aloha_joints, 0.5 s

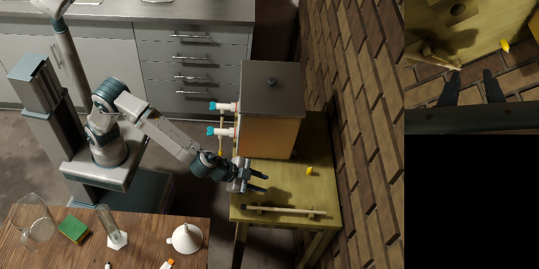R joints 35 23 17 95 -113 -25 -68, 719 -146 943, 84 19 -50, -3 95 30, 34. Torso joints 291. Base. Camera 696 -789 2021, -16 58 -80, 97 25 -2
[0.603, 0.397, 0.293, 1.654, -1.967, -0.438, -1.189, 0.31, 0.291, 0.000, 0.000, 0.000]

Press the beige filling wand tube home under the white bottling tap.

[0.350, 0.580, -0.057, 1.210, -2.541, -0.756, -0.860, 0.31, 0.291, 0.000, 0.000, 0.000]
